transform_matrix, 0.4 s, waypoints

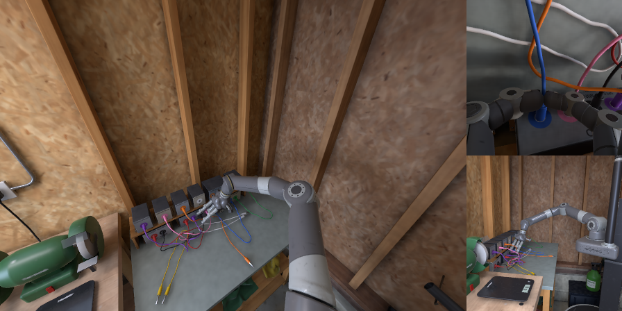R 721 186 37, 8 36 -93, -50 83 27, 0, tips 0 -13 158, 30 104 172, 0 9 161, -30 110 169. Base. Camera 29 146 846, 86 -9 -49, -11 -99 0
matrix: -0.865 -0.495 0.084 0.721 -0.438 0.825 0.356 0.186 -0.246 0.271 -0.931 0.037; gripper: 0.000; thumb: 0.000 -0.013 0.158; index: 0.030 0.104 0.172; middle: 0.000 0.009 0.161; ring: -0.030 0.110 0.169
base: 0.000 0.000 0.000

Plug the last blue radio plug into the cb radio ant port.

matrix: -0.863 -0.497 0.092 0.731 -0.438 0.825 0.356 0.190 -0.253 0.267 -0.930 0.039; thumb: 0.000 -0.007 0.155; index: 0.030 0.101 0.173; middle: 0.000 -0.002 0.155; ring: -0.030 0.113 0.167
